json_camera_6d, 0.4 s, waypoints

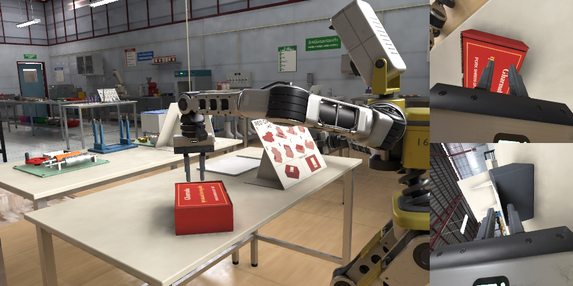R 487 7 1872, -79 10 60, 17 98 7, 24. L -56 96 1002, 4 98 18, -99 5 -9, 28. Base. Camera 432, -3 -98 -18
{"right": {"position": [0.487, 0.007, 1.872], "rotation": [0.583, -0.156, 0.797, 0.173, 0.983, 0.066], "gripper": 0.024}, "left": {"position": [-0.056, 0.096, 1.002], "rotation": [0.101, 0.173, -0.980, -0.994, 0.053, -0.093], "gripper": 0.028}, "base": [0.000, 0.000, 0.000]}

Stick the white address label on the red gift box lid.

{"right": {"position": [0.487, 0.008, 1.872], "rotation": [0.584, -0.155, 0.797, 0.173, 0.983, 0.065], "gripper": 0.000}, "left": {"position": [-0.056, 0.096, 1.002], "rotation": [0.101, 0.173, -0.980, -0.994, 0.053, -0.093], "gripper": 0.028}, "base": [0.000, 0.000, 0.000]}
